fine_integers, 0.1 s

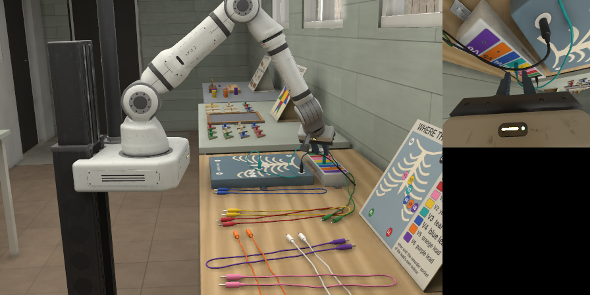R 620 197 899, 27 63 -73, -92 40 1, 24. Base. Camera 410 -1461 1312, -8 97 -23, 100 7 -3
62016,19651,89881,-13516,20592,5403,2370,0,0,0

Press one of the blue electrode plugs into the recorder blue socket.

60629,17512,94840,-13217,20645,5555,2438,1,0,0
